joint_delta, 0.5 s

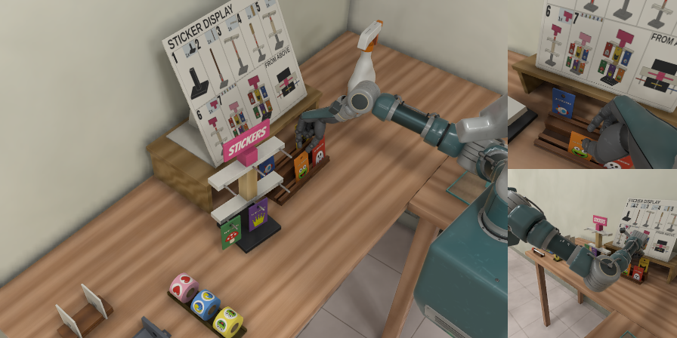R joints 41 44 -33 81 68 -58 17, 647 -224 129, -3 42 -91, 100 8 1, 4, tips 15 33 124, 16 61 126, 7 43 74, -10 40 66, -22 40 59. Torso joints 814. Base. Camera -74 661 1209, 50 -48 -72, -70 -72 -1

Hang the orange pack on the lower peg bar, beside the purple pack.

R524487499440529484446501t500500500i500500500m500500500r500500500l500500500 B500500500
